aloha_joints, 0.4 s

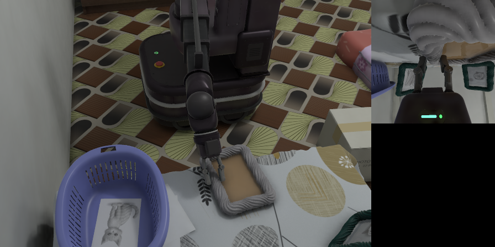R joints -79 124 124 14 -51 158, 173 841 25, -7 65 -76, -99 -10 0, 27. Torso joints 93. Camera 366 1378 773, -15 -70 -70, -98 21 0
[-1.383, 0.124, 0.124, 0.240, -0.895, 2.763, 0.38, 0.093]

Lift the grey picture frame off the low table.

[-1.383, 0.124, 0.124, 0.240, -0.894, 2.763, 0.68, 0.091]
